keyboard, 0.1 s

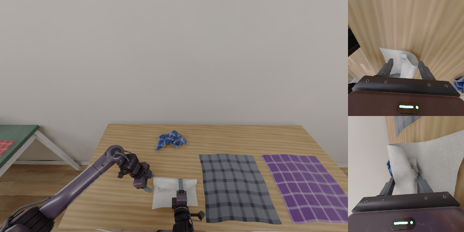R 37 768 232, 0 38 93, 0 93 -38, 60. L -122 743 238, 35 93 -8, 1 8 100, 69. Base. Head 0 45. Camera 1635, 0 71 71, 100 0 0

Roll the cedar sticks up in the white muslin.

R> x3 L> d10 r2 w1 k2 e1 j3
